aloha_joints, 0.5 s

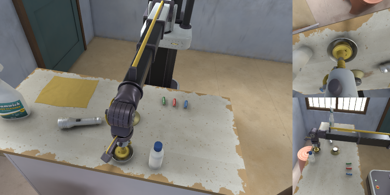R joints 1 91 236 236 0 -91 -1, 1002 -17 32, 0 0 -100, 0 -100 0, 0. Torso joints 524. Camera 1349 89 636, -72 -8 -69, -17 98 6
[0.018, 1.594, 0.236, 0.236, 0.001, -1.592, -0.018, 0.00, 0.524]

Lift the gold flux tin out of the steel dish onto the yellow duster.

[0.018, 1.649, 0.237, 0.237, 0.001, -1.648, -0.018, 0.00, 0.524]
